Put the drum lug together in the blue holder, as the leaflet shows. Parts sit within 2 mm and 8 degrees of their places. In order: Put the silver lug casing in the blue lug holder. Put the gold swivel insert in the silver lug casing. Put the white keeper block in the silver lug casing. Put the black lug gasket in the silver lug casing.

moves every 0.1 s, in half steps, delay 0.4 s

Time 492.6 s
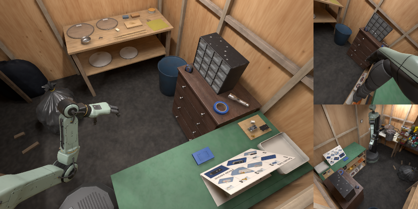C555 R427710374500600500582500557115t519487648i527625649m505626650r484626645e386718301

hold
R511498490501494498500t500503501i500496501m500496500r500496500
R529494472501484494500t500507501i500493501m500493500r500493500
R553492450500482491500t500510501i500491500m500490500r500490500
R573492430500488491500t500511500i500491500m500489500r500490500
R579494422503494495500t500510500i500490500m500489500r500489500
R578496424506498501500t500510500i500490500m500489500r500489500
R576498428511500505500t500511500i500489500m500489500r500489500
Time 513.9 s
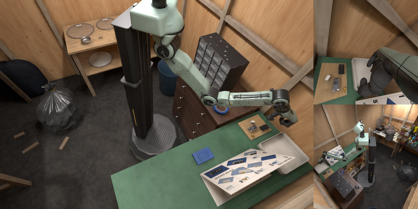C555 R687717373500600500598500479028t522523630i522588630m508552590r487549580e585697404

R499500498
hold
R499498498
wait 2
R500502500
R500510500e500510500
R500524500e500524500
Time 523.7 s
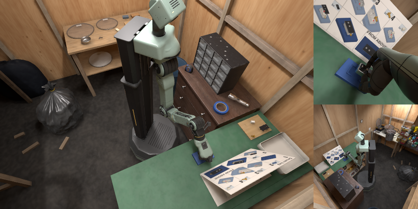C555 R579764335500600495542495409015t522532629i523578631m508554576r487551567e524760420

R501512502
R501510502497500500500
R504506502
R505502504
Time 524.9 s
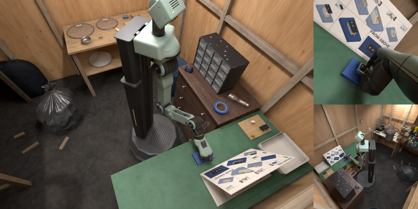C555 R582771337504599487541486410015t522532629i523578631m508554576r487551567e519761429

hold
hold
Rt500504499i501493498
Rt500501499i500498499
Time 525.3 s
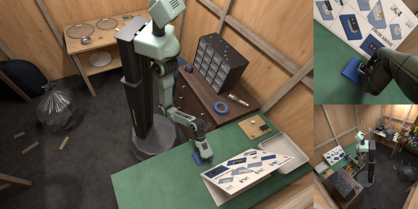C555 R582771337500600496541497409015t522533629i523579631m508554576r487551567e522761424

Rt500499500i500501500
hold
Rt500499500
Rt500499500i500501500
Rt500496501i500503500
Rt500492501i499508499m500499504r500499504
Rt500493500i499506499m500498508r500499506
Rt500498499m500498509r500499507
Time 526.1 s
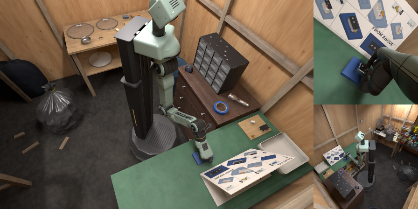C555 R582772336499600498542498409017t523532629i523580631m508554576r487551567e523760423

R500496500m500500508r500499507
R499480498m500500506r500499506
R495464496r500499504
R489460495m500500502r500499502
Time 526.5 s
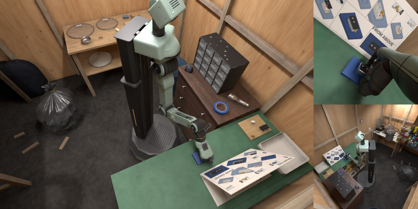C555 R582772336499600498541498409027t522524629i522587630m508552581r487550572e523760423

R489464495r500499501
R492480496
R496494498
hold
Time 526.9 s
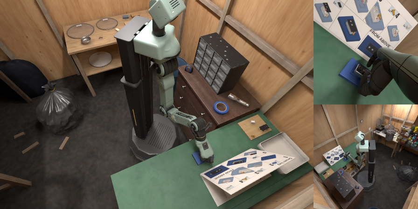C555 R581766336500600497541498409025t522526628i522588630m508552589r487549579e524760421

hold
R517484507502504499500t500503500i500497500
R537472515503508498500t500507500i501493500
R570480527502510496500t500510500i501490500
R597496537502512496500
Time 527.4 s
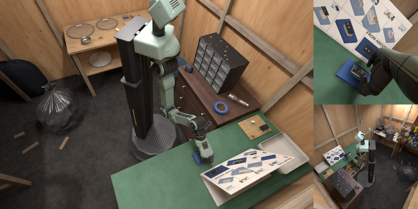C555 R580763335500600498541498409025t522526628i522588630m508552589r487548579e526760418

R611506544502512496500t500499500i500499500
R614510545502512496500t500494500i500499500
R612510546504510495500t500497500i500497500
R612510546503510493500t500503500
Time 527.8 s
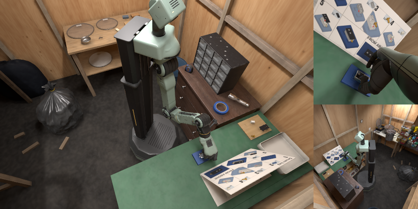C555 R586759338501600499538498407019t522530628i523583630m508552589r487548579e530759415

R614508545501512494500
R615504546501512494500t500504500
R614502548503510493500t500504500
R612502546503510493500t500501500
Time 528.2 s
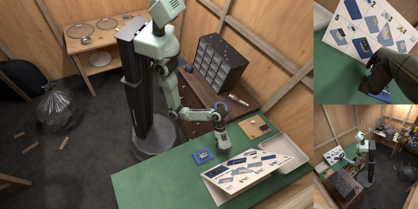C555 R613761349504600500528499404016t522530629i523578630m508552589r487548579e542756415

R611500544501512492500t500501499i500497499m500500499r500500499
R611500544500512493500t500499500i500499500m500500501r500500501
R602506541501510494500t500501500m500500501
R584512534501510494500t500503499i500497499m500500499r500500499
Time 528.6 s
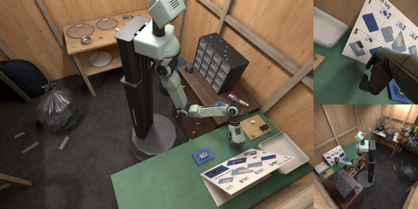C555 R639762359507600501519500402009t522536629i524575630m508552589r487548579e557751415

R555522523501508494500t500499500i500500501m500501500r500501500
R530526511t500502499i500498499m500500499r500500499
R511518502t500500501i500502501m500500501r500500501
R502506499500500497500
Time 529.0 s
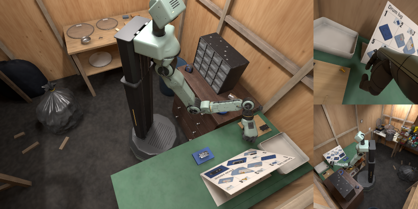C555 R664763369511599501510500400008t522536628i524574630m508552589r487548580e574742418

hold
hold
R514514500
R528530502
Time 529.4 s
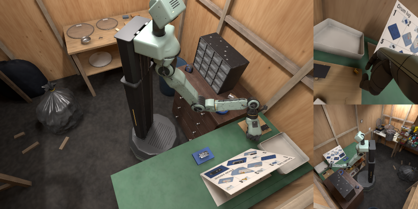C555 R672767372513599501506500400006t522538628i524573630m508552589r487548579e579739419

R524538503
R513538501
R506522501
hold
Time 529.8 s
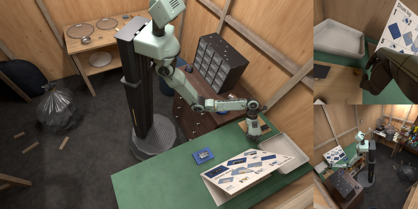C555 R673769372514599501506500400007t522538629i524575631m508552589r487548580e579738419

R498502501
hold
Rt500502500i500498500
Rt500505500i500495500
